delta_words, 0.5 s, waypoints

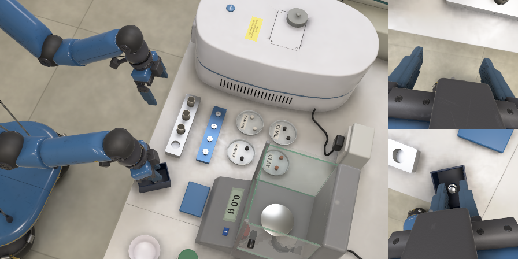R -44 1334 567, 37 93 8, 22 0 -98, 21. L -48 1362 861, 33 94 -10, -30 0 -96, 94. Camera 1406, 4 88 47, 100 -5 0

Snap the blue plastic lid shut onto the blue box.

R right 63 up 2 near 47 tipaway 4 tipright 17 open 39 L right 0
